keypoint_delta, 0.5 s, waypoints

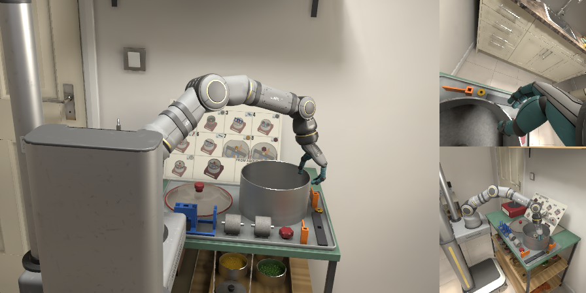R 289 550 1189, -24 94 26, 78 34 -52, 35, tips 12 15 105, 20 63 105, 5 63 105. Base. Camera 1506, 2 37 93, 100 -4 0

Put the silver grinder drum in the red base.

R498575503503501497496498501t500500500i500500500m500500500 B500500500
